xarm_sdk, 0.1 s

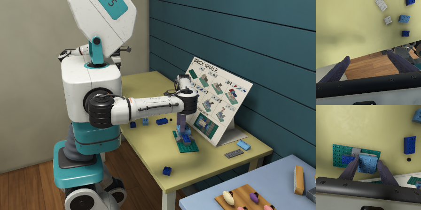R 476 43 843, 0 0 -100, 18 98 0, 62. L 220 440 973, 0 0 -100, 0 -100 0, 128. Base. Camera -36 -1030 1569, 30 84 -45, 94 -33 1
right.set_servo_cartesian([476.5, 43.2, 843.3, 179.9, -0.2, 169.7])
right.set_gripper_position(413)
left.set_servo_cartesian([219.9, 440.0, 972.9, 179.9, 0.0, 0.1])
left.set_gripper_position(850)
base.move(0.0, 0.0, 0.0)

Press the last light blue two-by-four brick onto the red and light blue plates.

right.set_servo_cartesian([475.6, 42.0, 845.3, 179.9, -0.3, 169.8])
right.set_gripper_position(473)
left.set_servo_cartesian([219.9, 440.0, 972.6, 179.9, 0.0, 0.1])
base.move(-0.1, -0.1, 0.0)
